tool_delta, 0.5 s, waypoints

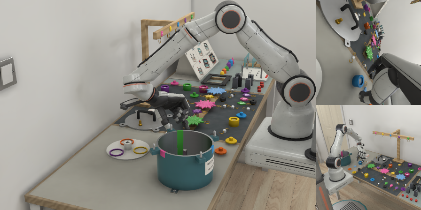R 76 732 1532, 49 83 -25, 47 -1 88, 46, tips 22 20 176, 22 113 178, 9 62 106, -14 57 94, -31 55 85. Base. Camera 790, -1 37 93, 100 3 0

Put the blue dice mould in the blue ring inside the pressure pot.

R510498506501500499497t500505500i500497500m500500500r500500501l500500500 B500500500
